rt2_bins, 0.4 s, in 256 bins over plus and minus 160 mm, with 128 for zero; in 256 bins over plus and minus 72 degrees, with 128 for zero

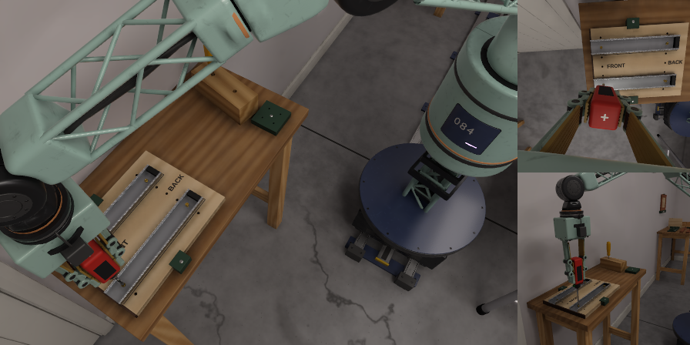R 1016 -315 171, -1 0 -100, -100 -1 1, 41. Base. Camera 973 46 907, -35 -35 -87, -70 71 0

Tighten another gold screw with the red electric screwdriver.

0 128 128 127 128 128 128 210 128 128 128
